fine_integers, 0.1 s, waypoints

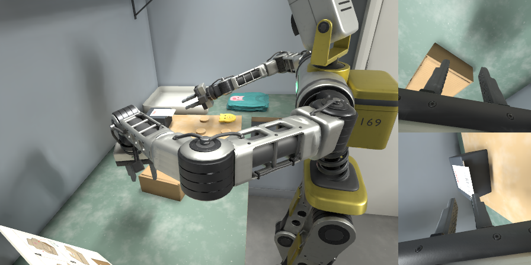R 587 -318 138, 90 14 -41, -40 -6 -91, 25. L 508 246 163, 8 -19 -98, 94 35 0, 50. Base. Camera 142 763 643, 29 -82 -50, -95 -30 -6
58652,-31768,13832,-16014,13679,-8902,2539,50789,24640,16255,16860,24361,-1707,4972,0,0,0

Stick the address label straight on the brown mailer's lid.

59750,-31650,13009,-15979,13871,-8817,2539,50726,24624,16232,16959,24278,-1840,4972,-1,-3,-3
